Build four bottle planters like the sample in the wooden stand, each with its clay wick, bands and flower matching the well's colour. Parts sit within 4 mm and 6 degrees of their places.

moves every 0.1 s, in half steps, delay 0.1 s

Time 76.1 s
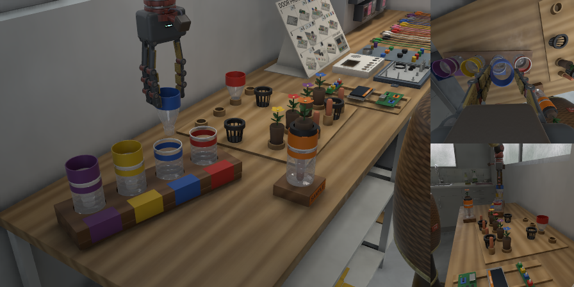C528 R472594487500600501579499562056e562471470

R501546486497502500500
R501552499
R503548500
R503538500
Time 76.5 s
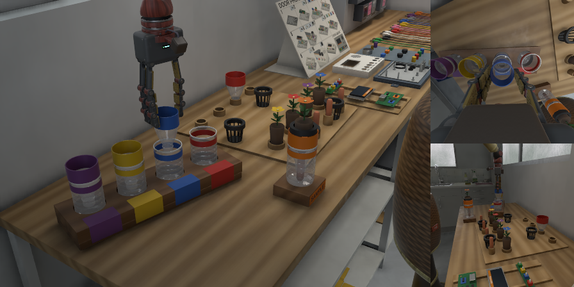C528 R471606484501600500579499561056e557477468

R503518500
R504504499
hold
hold
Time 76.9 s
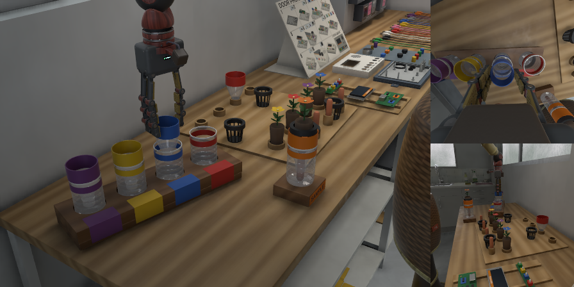C528 R471608484500600500579500561056e556478468

R503508500
R503520500
R503528500
R503522500
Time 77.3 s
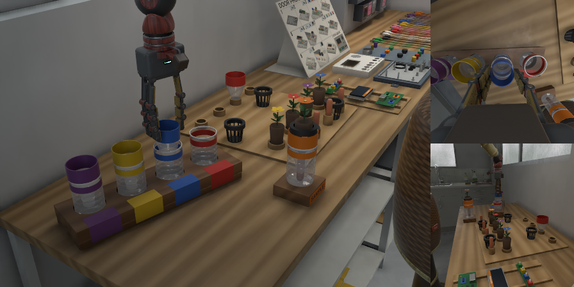C528 R471612484501600500579500561056e555479469

R503516500
R504512499501500501520
hold
hold
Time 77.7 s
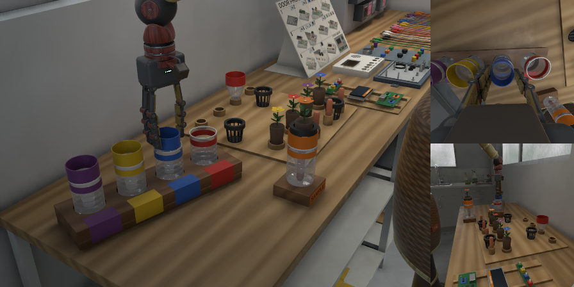C528 R471616484500600500579500561056e554482469

hold
hold
hold
R503496500
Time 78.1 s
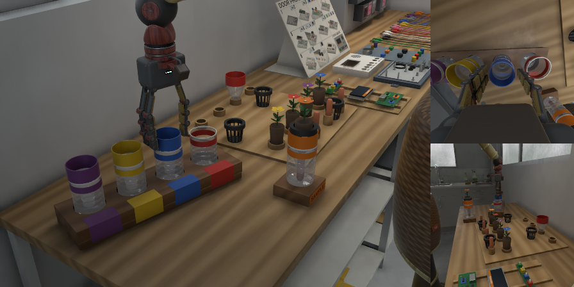C528 R471616484500600500579500561076e554482469

hold
R503494500
R503480500
R503464500
R505456506
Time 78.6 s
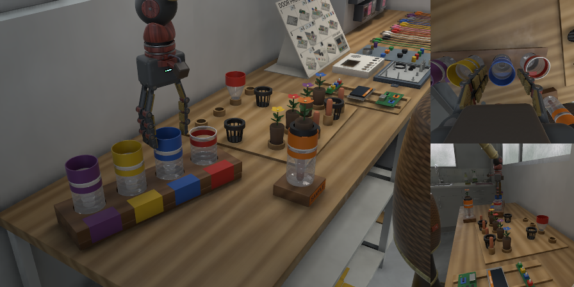C528 R471613484500600500579500561076e555480469

R510458518499498501506
R520468547499496501500
R530478573500494500500
R537490593501494499500
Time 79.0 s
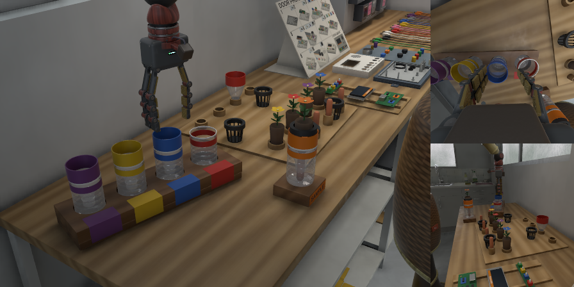C528 R474607491499600500578501562078e558477471

R538496600500492500500
R541500603500492500500
R539500604501492499500
R541502603501492499500
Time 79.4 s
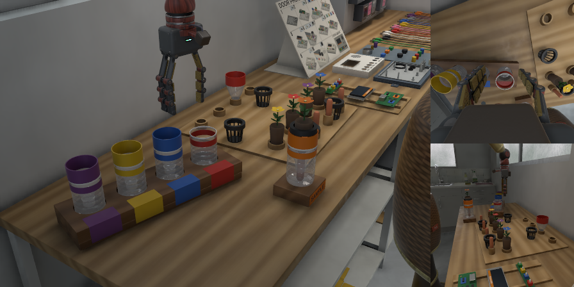C528 R481607512500600499574501567082e562476481

R539504601500492500500
R539504601501492501500
R541502603503492500500
R541502603503492500500
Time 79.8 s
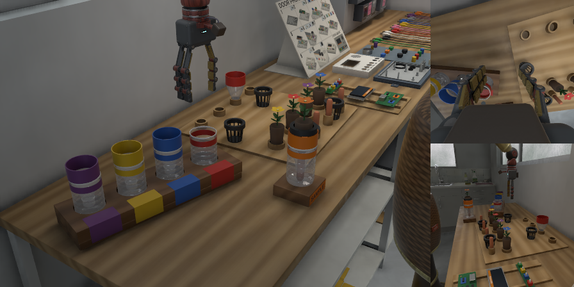C528 R490608536500600499570501572082e566478494

R541502603503490500500
R541504603501490499500
R539504601501492499500
R539504601501492501500
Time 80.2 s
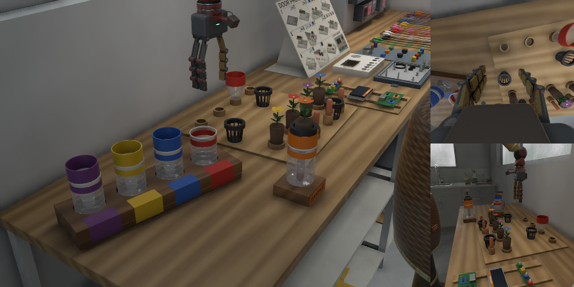C528 R498610558500600499565500576082e569482506

R539502601501492501500
R541502603503492500500
R541504603503492500500
R541506603501492499500
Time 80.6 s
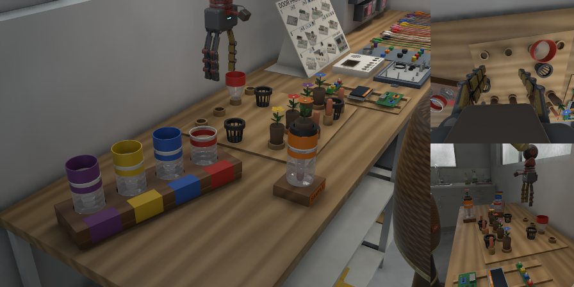C528 R505611577500600500561500580082e571486514

R539506601500492500500
R537508596501492501500
R535510587503494500500
R526512562503496500500
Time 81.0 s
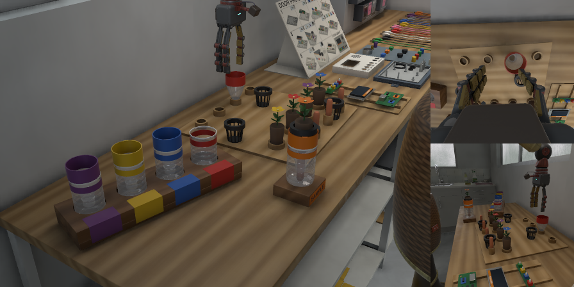C528 R513614600500600499556501583082e575497528

R518512538503496500500
R509506516
hold
hold
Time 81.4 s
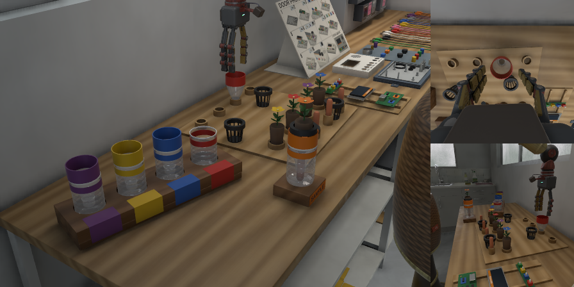C528 R515616606500600500554500584082e575500531

R503498497
hold
hold
hold
